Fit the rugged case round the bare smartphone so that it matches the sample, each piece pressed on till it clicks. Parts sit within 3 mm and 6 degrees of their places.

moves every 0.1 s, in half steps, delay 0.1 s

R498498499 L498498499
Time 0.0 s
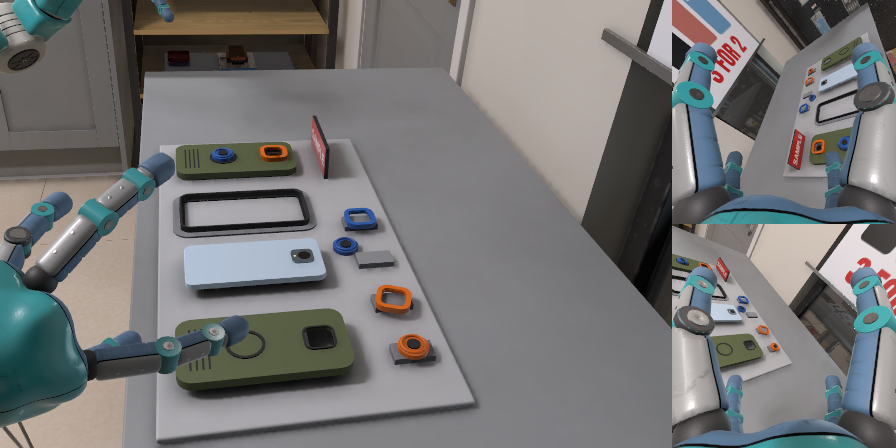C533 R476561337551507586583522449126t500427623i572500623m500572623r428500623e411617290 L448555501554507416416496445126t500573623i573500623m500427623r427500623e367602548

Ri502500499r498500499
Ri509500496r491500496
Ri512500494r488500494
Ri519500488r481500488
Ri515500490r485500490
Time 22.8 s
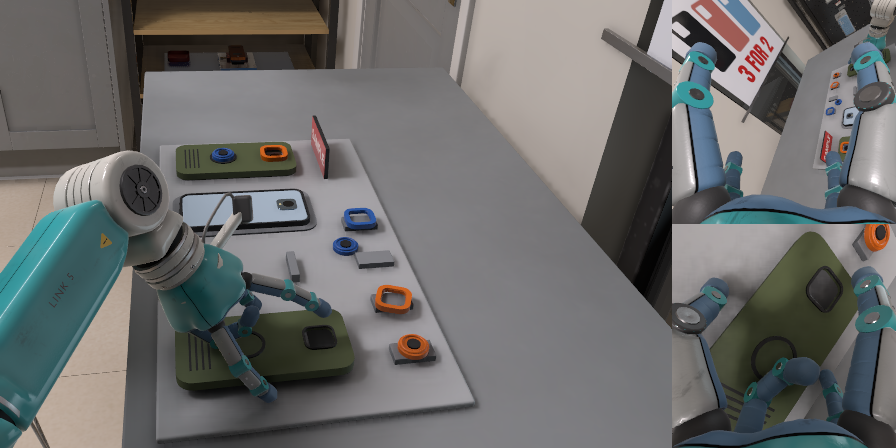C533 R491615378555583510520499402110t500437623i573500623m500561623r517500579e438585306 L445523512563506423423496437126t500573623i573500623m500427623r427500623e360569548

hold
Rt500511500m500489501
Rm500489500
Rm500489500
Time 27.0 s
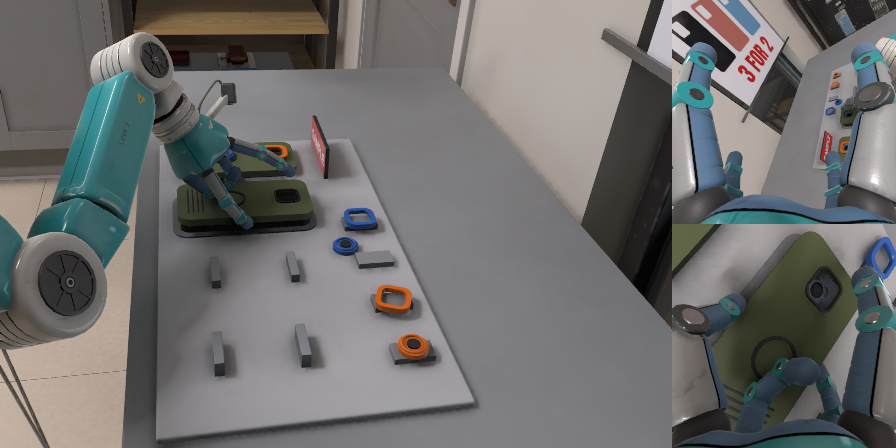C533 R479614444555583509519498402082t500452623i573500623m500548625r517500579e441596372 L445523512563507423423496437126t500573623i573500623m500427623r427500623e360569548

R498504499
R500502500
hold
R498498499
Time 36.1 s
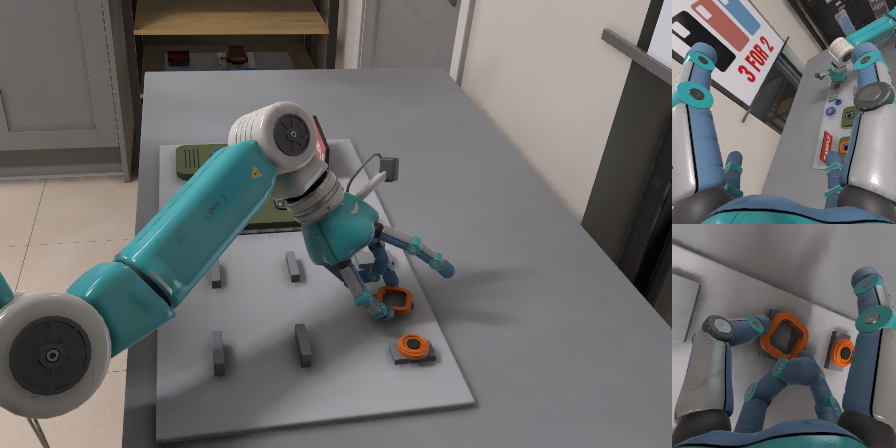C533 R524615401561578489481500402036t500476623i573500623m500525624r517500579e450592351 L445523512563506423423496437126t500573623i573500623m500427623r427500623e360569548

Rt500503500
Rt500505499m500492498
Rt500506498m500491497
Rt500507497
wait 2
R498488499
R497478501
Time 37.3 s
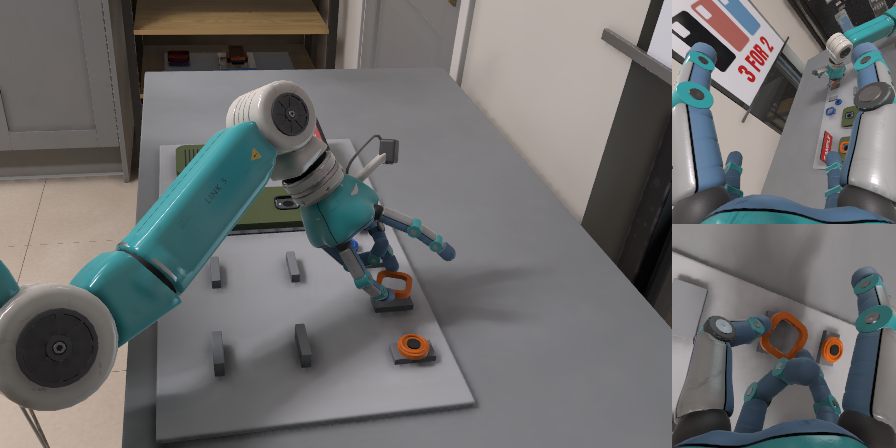C533 R523609402561579489483500402034t500476623i573500623m500524624r517500579e451591352 L445523512563506423423496437126t500573623i573500623m500427623r427500623e360569548

R443498577500482500500e488510535
R438500584500480500500e486508539
R434502586500478500500e484508542
R434502586500478500500t500498501m500501500e484506545
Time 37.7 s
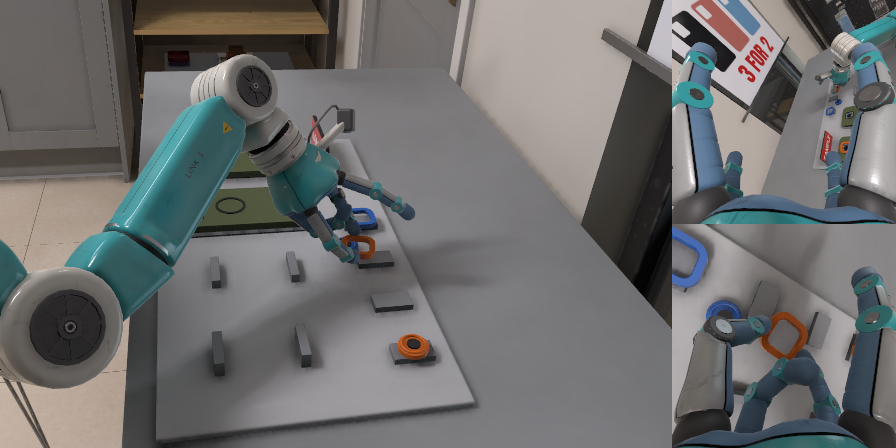C533 R512608418562579497495500400029t500479622i573500623m500521623r517500579e450592358 L445523512563506423423496437126t500573623i573500623m500427623r427500623e360569548

R437502585500480500500m500504501e486504546
R439502582500480500500e486500546
R446502572500482500500e485500540
R454500561500486500500e488498535
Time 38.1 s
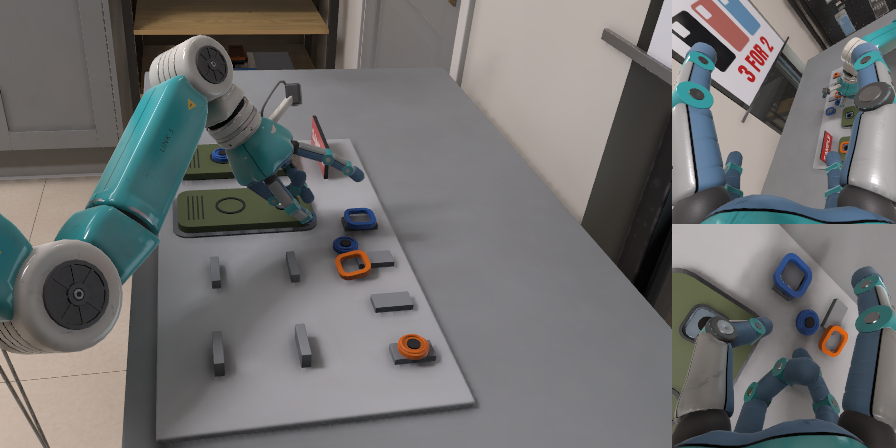C533 R499609436562579506511500401029t500478623i573500623m500520623r517500579e446593368 L445523512563506423423496437126t500573623i573500623m500427623r427500623e360570548

R466500542500490500500
R479500527500492500500
R488500514
hold
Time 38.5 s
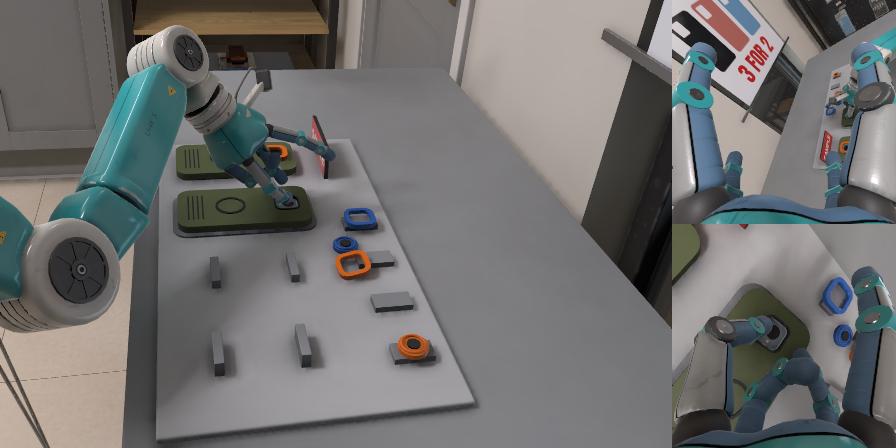C533 R492610447561578512519500402030t500477623i573500623m500521623r517500579e444592374 L445523512563506423423496437126t500573623i573500623m500427623r427500623e360570548

hold
hold
R502488497499496502500
R503482495496490502500
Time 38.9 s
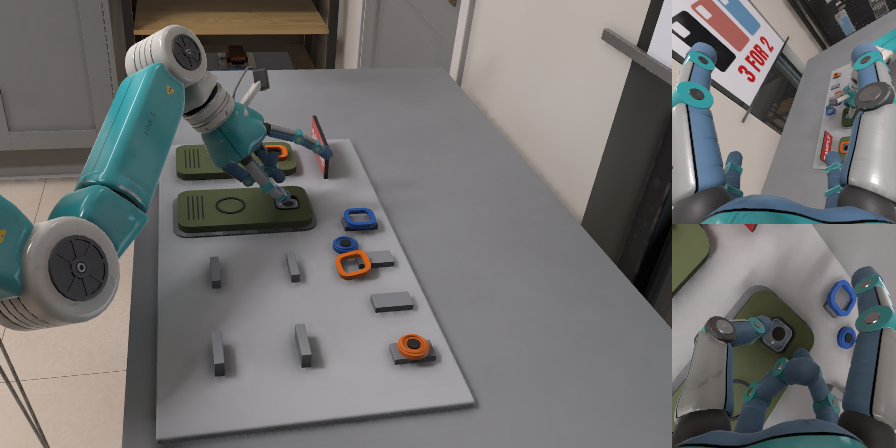C533 R491610447561579512520500402030t500477623i573500623m500521623r517500579e444592374 L445523512563506423423496437126t500573623i573500623m500427623r427500623e360570548

R508484491492482504500
R511490488490476508500
R513494487488470511500
R513494487486466510500
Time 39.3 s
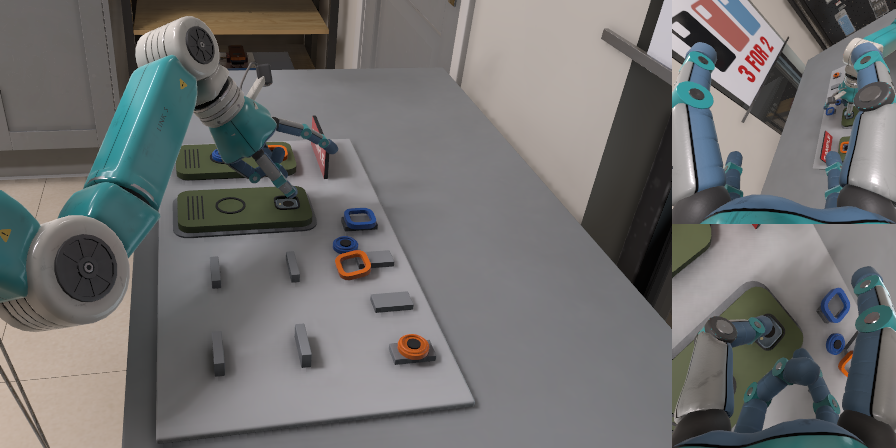C533 R493607445555582516534495406030t500477623i573500623m500521623r517500579e447591372 L445523512563506423423496437126t500573623i573500623m500427623r427500623e360570548

R513494487486466510500
R515494486485466512500e528476483
R515494486485466512500e528474483
R516496487486466510500
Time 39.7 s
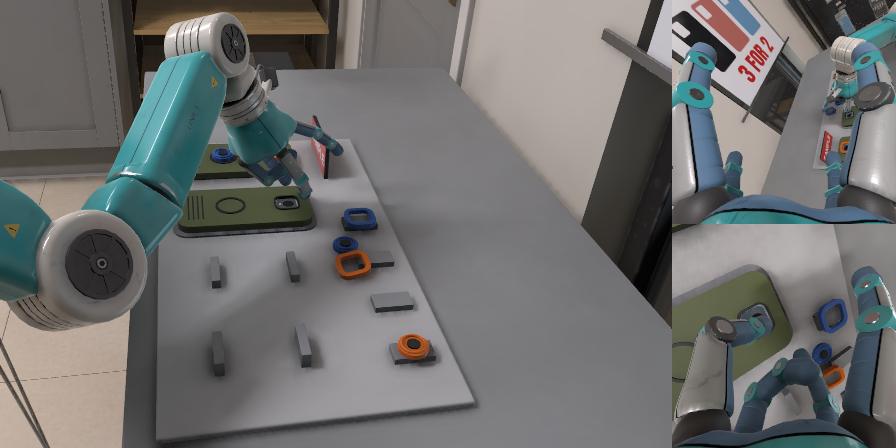C533 R496607443543588519557489419030t500477623i573500623m500521623r517500579e453587369 L445523512563506423423496437126t500573623i573500623m500427623r427500623e360569548

R516494487488466511500
R515494486487468513500
R515494486485468512500
R513496487486468510500
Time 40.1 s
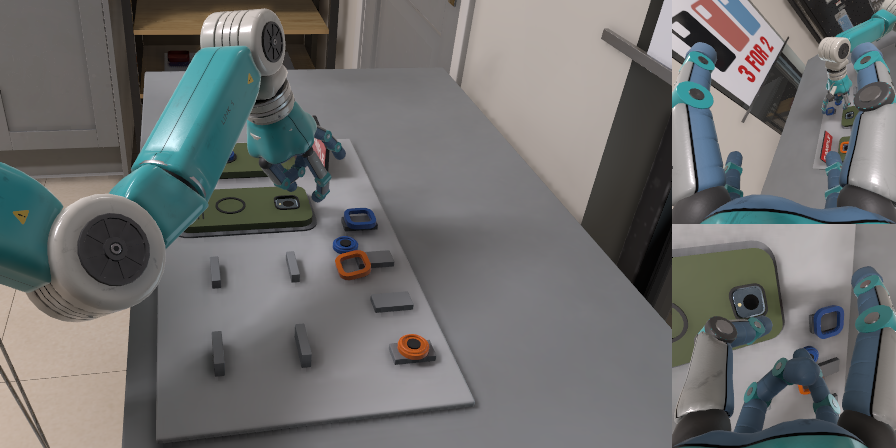C533 R499607440530593519577488437030t500477623i573500623m500521623r517500579e458581366 L445523512563507423423496437126t500573623i573500623m500427623r427500623e360569548

R512494489487470508500
R508494491490476508500
R507496493494482505500
R506498495495488504500
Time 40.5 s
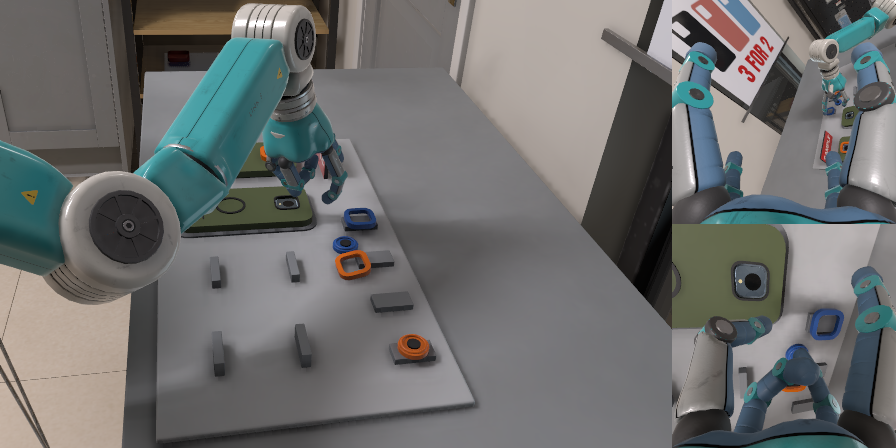C533 R502606438521597516588488455030t500477623i573500623m500521623r517500579e461576367 L445523512563506423423496437126t500573623i573500623m500427623r427500623e360569548

hold
hold
hold
hold
R501492496499494502500t500500497i523500485m500502493r490500523
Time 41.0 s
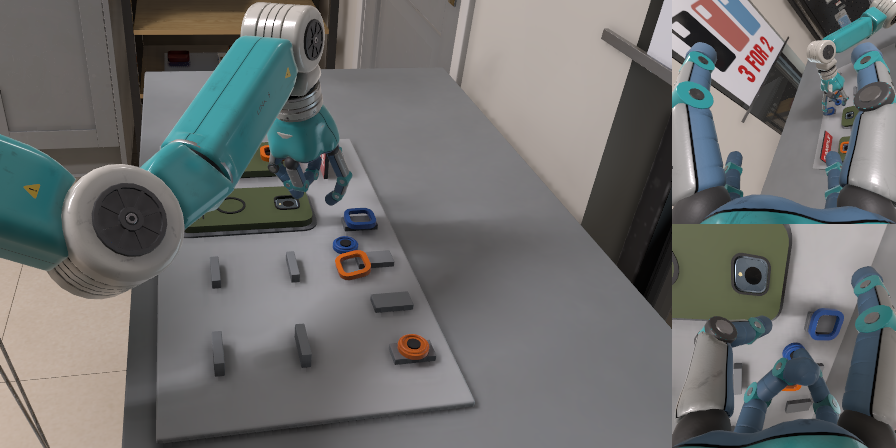C533 R502606437519597515590489458030t500477623i573500623m500521623r517500579e462575367 L445523512563506423423496437126t500573623i573500623m500427623r427500623e360569548

R506488492496488502500t500498492m500507488r441500549
R513492487492484504500t500495490i516500490r393500530
R516502487491482506500i508500494r398500507
R517506485491480506500
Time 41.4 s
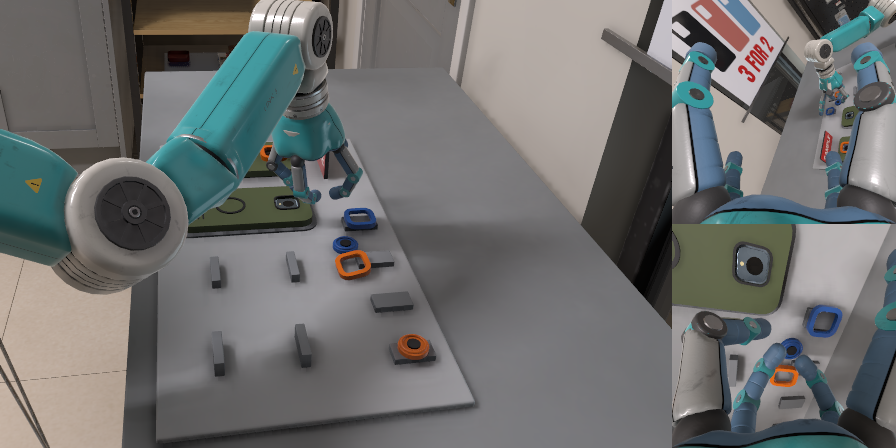C533 R504605436516598513593489466035t500476616i592500611m500525613r473500627e463573367 L445523512563506423423496437126t500573623i573500623m500427623r427500623e360569548

R517506485491478506500
R517506485491478506500t500500499r491500493
R517508485492478509500t500499499r496500496
R517506485491478506500r497500497
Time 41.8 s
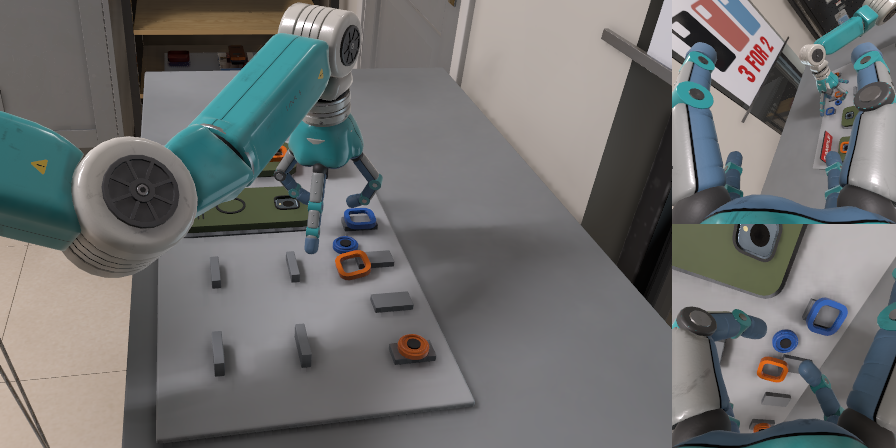C533 R508608432509599508598493481042t500473613i595500609m500528611r406500611e465569368 L445523512563506423423496437126t500573623i573500623m500427623r427500623e360569548

R516506484491480506500t500500499
R516506484491480506500r497500497
R515506486491480506500
R512504489494484505500
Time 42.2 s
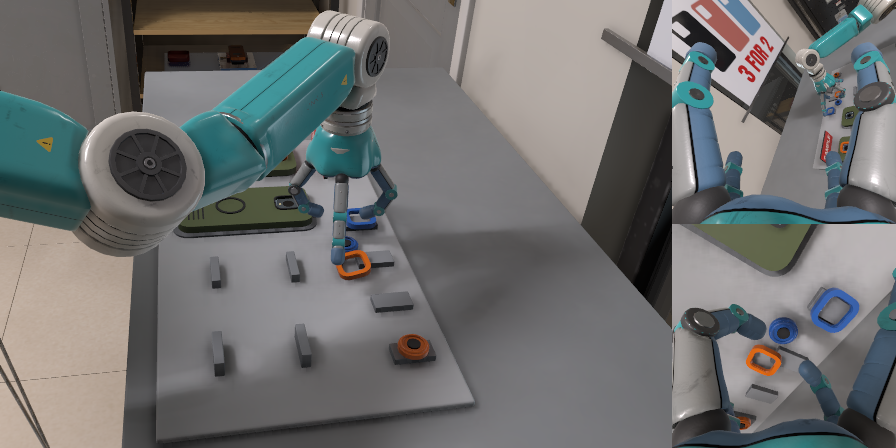C533 R511610429503600503600497497042t500472612i596500609m500528611r406500611e466565370 L445523512563507423423496437126t500573623i573500623m500427623r427500623e360569548

R508502491495488504500
R503500495
hold
hold
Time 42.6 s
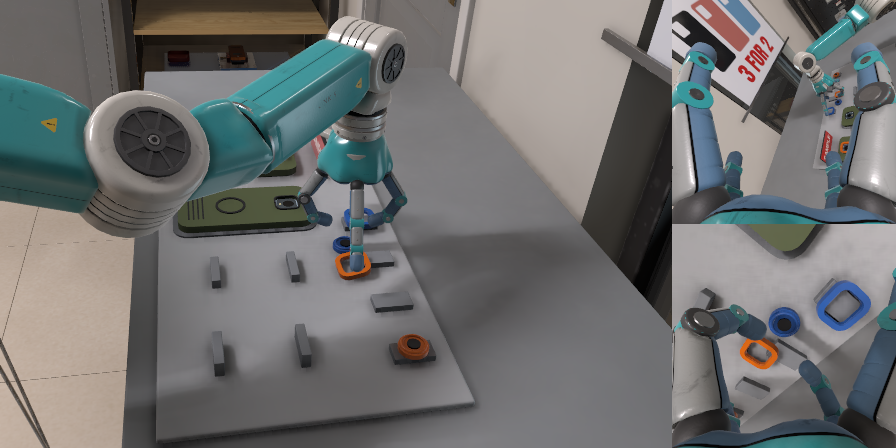C533 R514611427500600499600500507042t500472611i596500609m500528611r406500611e467562372 L445523512563507423423496437126t500573623i573500623m500427623r427500623e360569548

R496520502
R495542504
R496544502
R498532499
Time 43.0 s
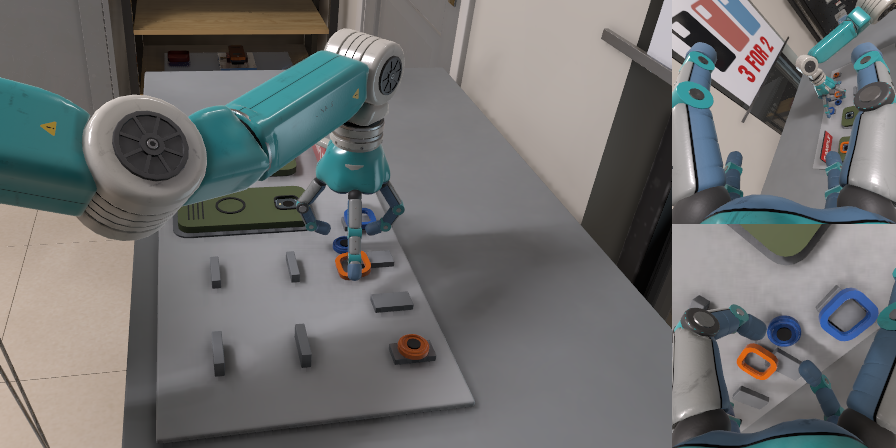C533 R513616428499600499600501507042t500472611i596500609m500528611r406500611e466564373 L445523512563507423423496437126t500573623i573500623m500427623r427500623e360569548

R498518499
hold
hold
hold
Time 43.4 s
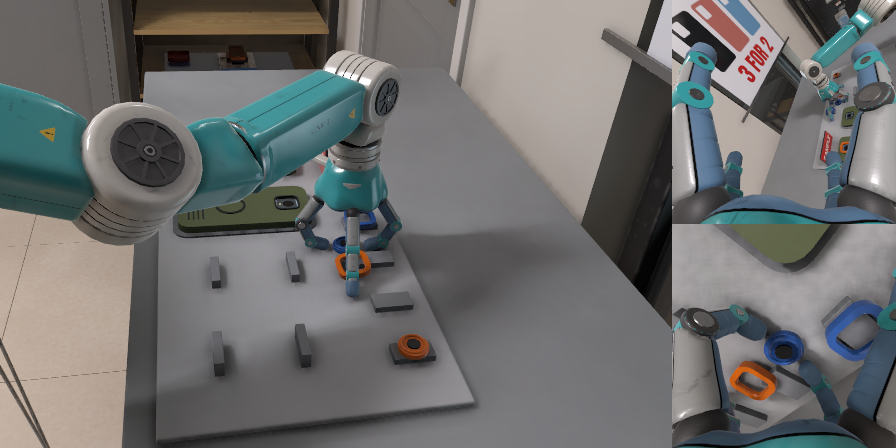C533 R513620428500600499600500507042t500473611i596500609m500528611r406500611e465566374 L445523512563506423423496437126t500573623i573500623m500427623r427500623e360569548

Rt500505500m500496500
hold
Rt500505500m500495500
Rt500504500m500496500
Rm500496500
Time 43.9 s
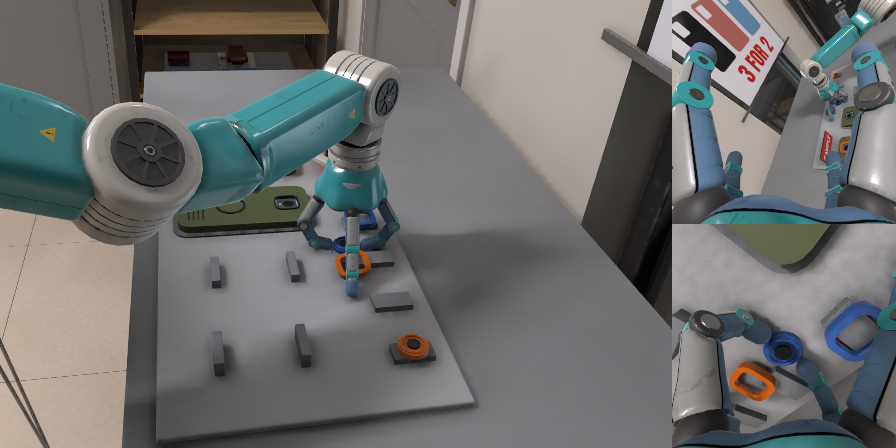C533 R513620428500600499600500507034t500477611i596500609m500525611r406500611e465566374 L445523512563506423423496437126t500573623i573500623m500427623r427500623e360569548

Rt500503500m500496500
Rt500503500m500496500
Rt500499500m500499500r497500498
Rt500501498i499500501m500496497r499500499
Rt500503497i497500503m500493496r502500501
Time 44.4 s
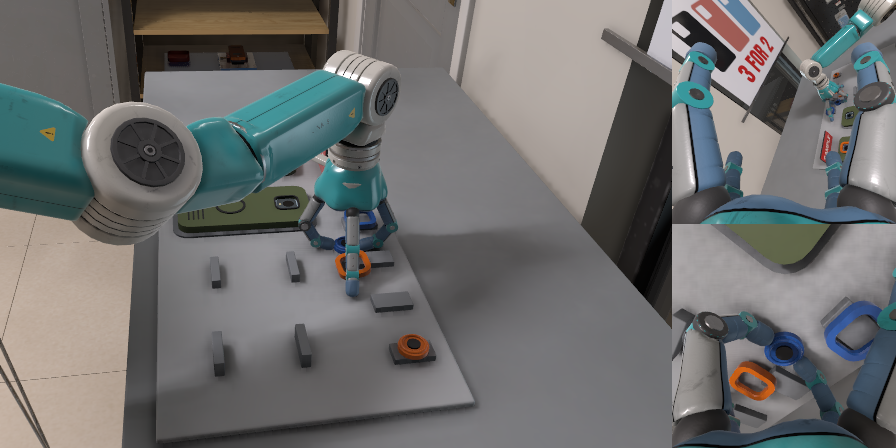C533 R513620428500600499600500507028t500480611i596500609m500521611r406500611e465565374 L445523512563506423423496437126t500573623i573500623m500427623r427500623e360569548

Rt500505497i495500504m500492496r505500504
Rt500505498i495500504r505500504
Ri495500504r505500504
Rt500505498i495500504m500493497r505500504
Ri495500504m500492497r505500504
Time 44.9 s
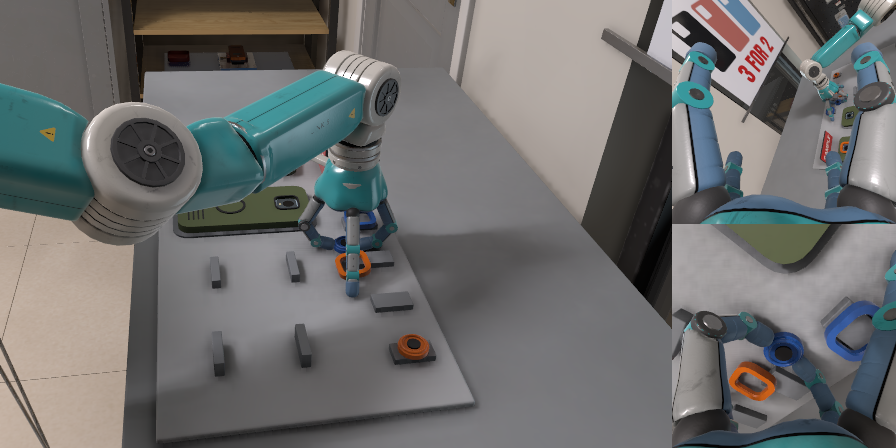C533 R513620428500600499600500507026t500480610i592500612m500520610r408500612e465566374 L445523512563506423423496437126t500573623i573500623m500427623r427500623e360569548

R498492499i495500504r505500504
R498484499
R498470499t500505497i494500504m500492496r506500504
R498454499i494500504
